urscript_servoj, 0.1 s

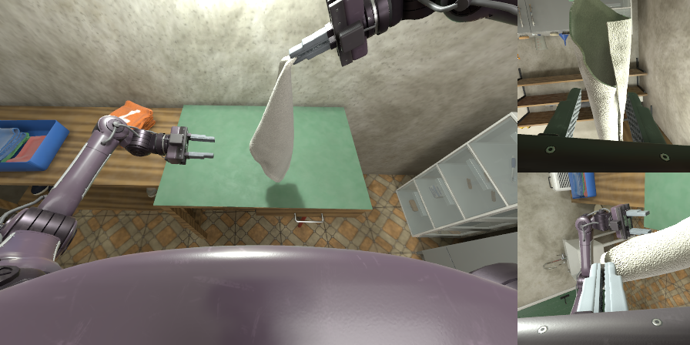R joints 129 55 -122 101 -20 52 -3, 520 -76 540, 1 86 -50, -1 -50 -86, 3. L joints 30 43 -27 72 -79 40 -4, 500 155 261, 4 -99 -16, 99 1 17, 47. Torso joints 826. Base. Head 0 60. Camera 123 0 760, 50 0 -87, 0 -100 0
servoj([2.2586, 0.9547, -2.1283, 1.7597, -0.3406, 0.9152, -0.0593]) # right
rq_move(249) # right
servoj([0.5150, 0.7494, -0.4736, 1.2479, -1.3830, 0.6903, -0.0764]) # left
rq_move(147) # left
set_torso([0.826])
set_base([0.000, 0.000, 0.0000])
set_head([-0.0012, 1.0481])

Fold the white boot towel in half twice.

servoj([2.2620, 0.9550, -2.1237, 1.7567, -0.3392, 0.9223, -0.0590]) # right
rq_move(255) # right
servoj([0.4816, 0.7564, -0.4853, 1.2641, -1.3231, 0.7118, -0.0413]) # left
rq_move(138) # left
set_base([0.000, 0.000, 0.0002])
set_head([0.0005, 1.0474])
